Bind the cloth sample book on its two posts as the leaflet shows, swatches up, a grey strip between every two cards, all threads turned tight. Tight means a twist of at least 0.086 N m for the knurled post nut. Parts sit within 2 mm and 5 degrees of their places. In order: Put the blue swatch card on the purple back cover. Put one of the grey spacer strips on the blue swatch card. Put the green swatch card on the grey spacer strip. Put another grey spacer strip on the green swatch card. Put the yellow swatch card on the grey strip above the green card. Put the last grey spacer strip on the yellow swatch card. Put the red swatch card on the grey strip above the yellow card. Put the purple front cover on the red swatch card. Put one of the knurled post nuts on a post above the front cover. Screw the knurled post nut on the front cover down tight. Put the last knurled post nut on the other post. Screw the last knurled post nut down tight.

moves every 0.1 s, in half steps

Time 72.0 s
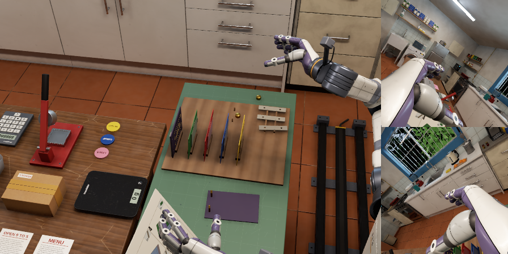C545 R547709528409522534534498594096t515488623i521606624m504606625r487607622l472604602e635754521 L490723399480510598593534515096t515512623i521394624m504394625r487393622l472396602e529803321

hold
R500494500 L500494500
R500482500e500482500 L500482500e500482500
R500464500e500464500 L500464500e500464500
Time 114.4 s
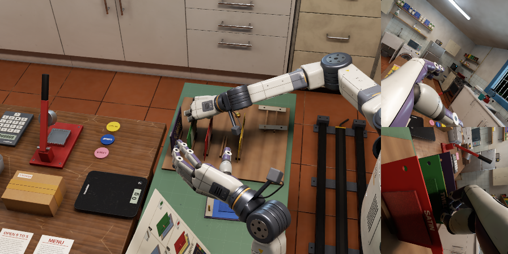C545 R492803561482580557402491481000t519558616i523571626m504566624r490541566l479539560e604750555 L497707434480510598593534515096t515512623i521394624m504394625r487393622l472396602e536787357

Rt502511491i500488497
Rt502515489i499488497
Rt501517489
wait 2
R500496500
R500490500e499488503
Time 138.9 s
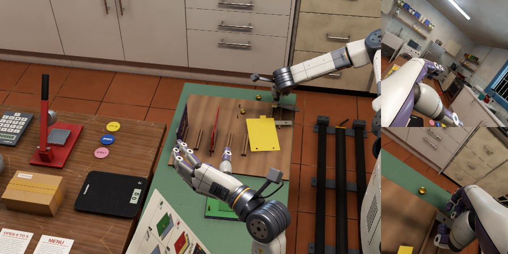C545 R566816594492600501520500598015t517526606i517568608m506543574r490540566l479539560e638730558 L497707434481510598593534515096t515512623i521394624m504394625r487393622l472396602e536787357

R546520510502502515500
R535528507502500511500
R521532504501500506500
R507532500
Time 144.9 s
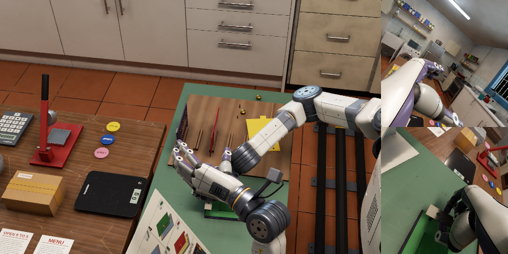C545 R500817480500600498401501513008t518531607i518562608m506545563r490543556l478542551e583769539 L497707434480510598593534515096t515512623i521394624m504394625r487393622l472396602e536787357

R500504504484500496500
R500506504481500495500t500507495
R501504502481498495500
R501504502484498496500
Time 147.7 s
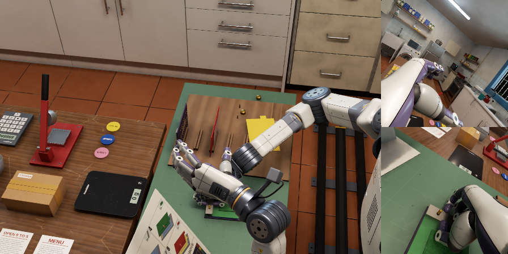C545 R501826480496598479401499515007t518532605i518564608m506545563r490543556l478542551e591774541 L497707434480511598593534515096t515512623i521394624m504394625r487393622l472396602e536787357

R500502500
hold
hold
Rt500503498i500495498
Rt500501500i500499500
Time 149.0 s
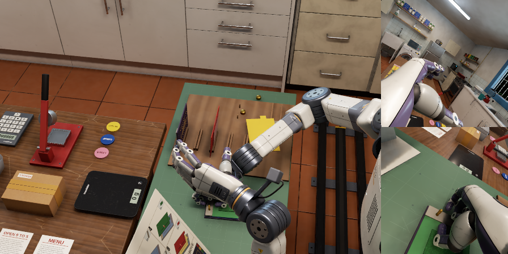C545 R501826480496598479401499515016t518525606i517569608m506543572r490541562l478540556e591774541 L497707434480511598593534515096t515512623i521394624m504394625r487393622l472396602e536787357

R500498500r500500502
R500494500m500500501r500500502l501500502
R500486500m500500501r500500502
R500472500r500500502l500500502
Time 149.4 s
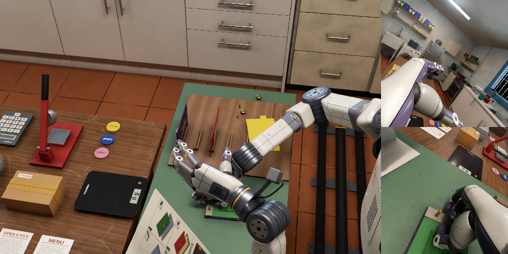C545 R501825480496598479401499515017t518524607i517569608m506543574r490541565l479539558e591773541 L497707434480511598593534515096t515512623i521394624m504394625r487393622l472396602e536787357

R500458500r500499501l500500502
R500446500r500499501e493474511
R500444500
R500456500
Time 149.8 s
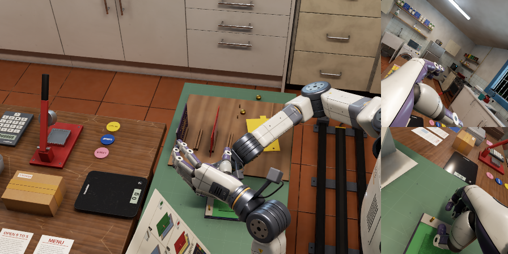C545 R501815480496598479401499515017t518524607i517569608m506544574r490540566l478539560e590769543 L497707434481510598593534515096t515512623i521394624m504394625r487393622l472396602e536787357

R500472500
R500486500
hold
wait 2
Rt500498503i499504503m500500502
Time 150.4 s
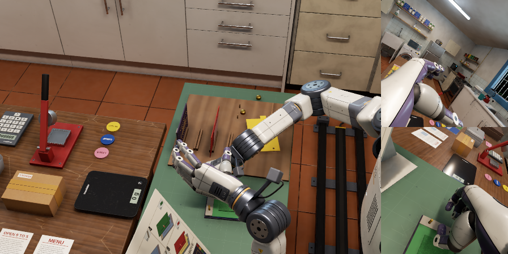C545 R501811480496598479401499515017t518524607i517569608m506544574r490540566l478539560e589768543 L497707434480511598593534515096t515512623i521394624m504394625r487393622l472396602e536787357

Rt500486512i499520508m499504515r500498506l501499503
Rt500466514i501538506m498532537r498515534l500502522
Rt498449502i503547499m498565537r496553548l496528543
Rt495454490i505541492m499578518r496581534l490569534
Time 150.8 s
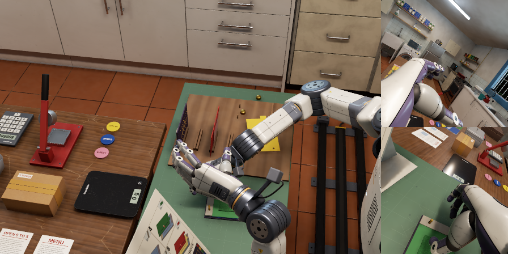C545 R501811480496598479401499515079t517493621i517605615m504571611r488552600l478541583e589768543 L497707434480511598593534515096t515512623i521394624m504394625r487393622l472396602e536787357

Rt496471485i504524492m500555500r500571509l491582503
Rt499488490i502511495m500526494r501539493l491559482
Ri501503498m500511495r501517492l500521485
Rt501502501i500498502m500501501r500506498l502502498
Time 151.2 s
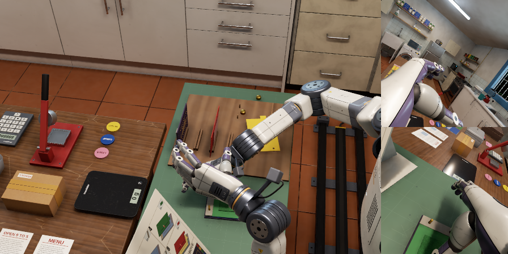C545 R501811480496598479401499515096t514464607i521629607m504626611r488622609l468621588e589768543 L497707434480511598593534515096t515512623i521394624m504394625r487393622l472396602e536787357

R505500509t501510508i500488510m500489509r500492508l504489510
R512500521503498501500t500512509i500488510m500488510r500490509l502490509
R528502546507496500500t500510508i500487509m500488509r500488509l501495504
R542502570510494501500t500507505i500493504m500495503l501496503
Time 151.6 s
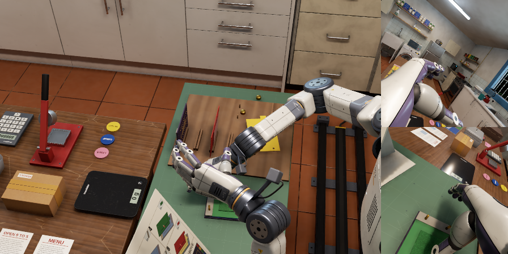C545 R504811485496598481401498513096t515475615i521618617m504617619r488617616l472612597e593766546 L497707434481510598593534515096t515512623i521394624m504394625r487393622l472396602e536787357

R556502590512494500500t500505503i500494504m500495503r500496502
R564500602513494502500t500504503r500498501l500498502
R566500605514494501500t500502501i501500500m500499500
R566502610514492501500t500500499i500496502m500497501
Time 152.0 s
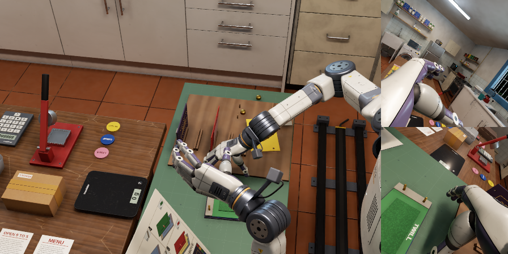C545 R516811505496599490400496509096t515481620i521612621m504612622r488613618l472610598e611755555 L497707434481510598593534515096t515512623i521394624m504394625r487393622l472396602e536787357

R564502606514492501500t500498498i500499500m500500501
R565502608515492502500t500503501m500501500
R567502607514494501500t500508503i500499500m500500499
R568502609514494501500t500500501i500501500m500499500
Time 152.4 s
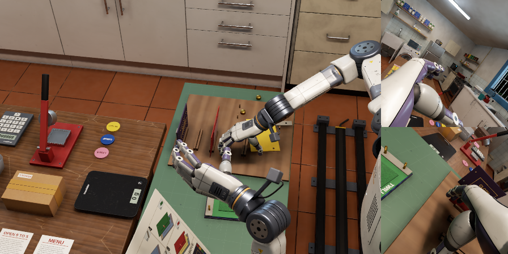C545 R529812528495600501400495503096t515483620i521611621m504612622r488613619l472610599e629740558 L497707434481510598593534515096t515512623i521394624m504394625r487393622l472396602e536787357

R565502608514492501500t500501500i500498501m500498501
R564502606514492501500t500497500i500501500m500500501
R564502602514494501500m500501500
R559502593513494502500t500499500e539450488
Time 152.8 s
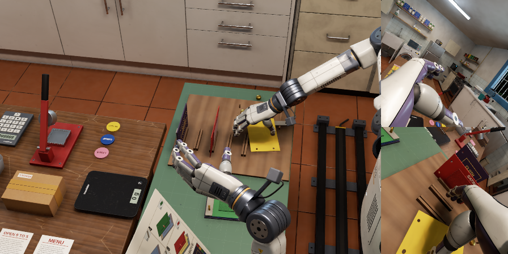C545 R541812547494599510400494497096t515482620i521611621m504611623r488613619l472610599e641725557 L497707434481510598593534515096t515512623i521394624m504394625r487393622l472396602e536787357

R544502574510496501500e529470490
R528500551507498500500e515480493
R514500524
R505500509
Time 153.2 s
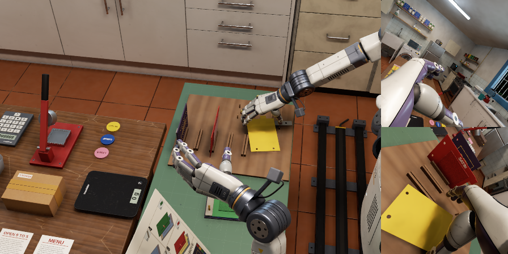C545 R550812561493598516400493494096t515482620i521611621m504612622r488613619l472610599e645720555 L497706434480511598593534515096t515512623i521394624m504394625r487393622l472396602e536787357

hold
hold
R500506500
R500512500
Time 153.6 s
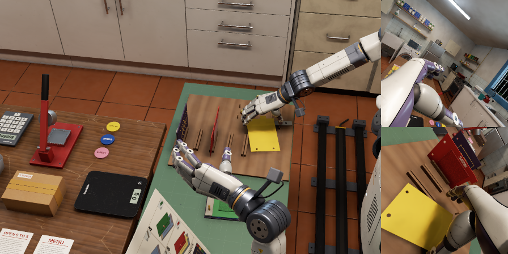C545 R550813562493598516400494494096t515482620i521611621m504612622r488613619l472610599e645720555 L497707434480510598593534515096t515512623i521394624m504394625r487393622l472396602e536787357

R499522503
R499530503
R499532503
R499528503
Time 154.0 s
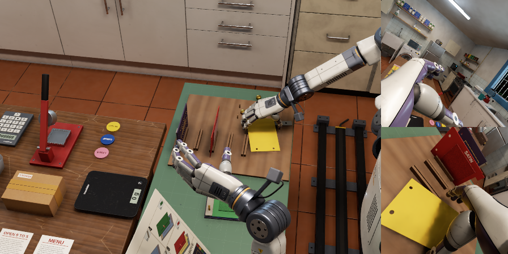C545 R550819562493598516400494494096t515482620i521611621m504612622r488613619l472610599e643723556 L497707434480511598593534515096t515512623i521394624m504394625r487393622l472396602e536787357

R501522502
R500518500
R500512500
hold
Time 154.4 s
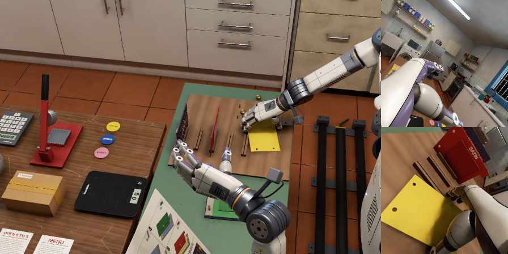C545 R550822562493598516400494494096t515482620i521611621m504612622r488613619l472610599e642726557 L497707434480511598593534515096t515512623i521394624m504394625r487393622l472396602e536787357

R500502500
hold
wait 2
Rt501511504i500492503m500492502
Rt498508503
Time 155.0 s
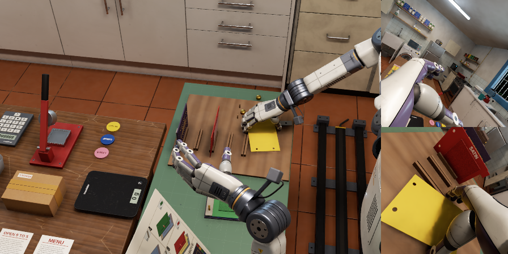C545 R550822562493598516400494494096t515486622i521608623m504608623r488613619l472610599e642726557 L497707434480511598593534515096t515512623i521394624m504394625r487393622l472396602e536787357

Rt498506502i500492502m500492501
Ri500492502m500492501
Rt497499499i500492502m500492501
Rt497502500i501492502m499492501
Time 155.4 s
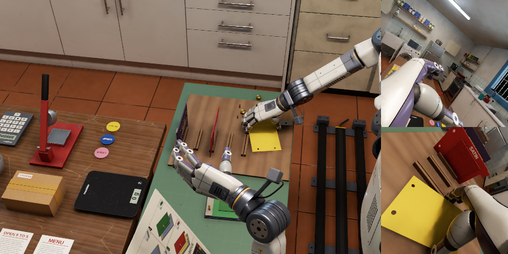C545 R550822562493598516400494494096t512485621i521601625m504601625r488613619l472610599e642726557 L497707434480511598593534515096t515512623i521394624m504394625r487393622l472396602e536787357

Rt498506501i501492501m499492500
Rt499508501i501492501m499492500
Rt499509501i500492501
Rt500512502i499493501m500492500
